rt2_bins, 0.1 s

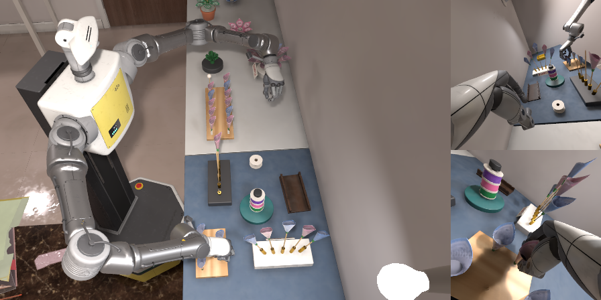R 602 -285 67, -1 0 -100, 94 35 0, 14, tips 16 33 134, 26 64 135, 7 62 135, -11 43 68. L 622 365 244, -4 -33 -94, -64 73 -24, 4, tips 17 -36 122, 18 -65 124, 7 -47 80, -11 -44 71. Base. Camera 811 -779 1397, -20 57 -79, 96 29 -3

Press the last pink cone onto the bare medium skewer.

0 128 128 135 128 128 128 255 128 130 126 128 127 127 128 126 127 128 128 127 128 128 128 128 128 128 244 128 128 128 128 128 128 128 128 128 128 128 128 128 128 128
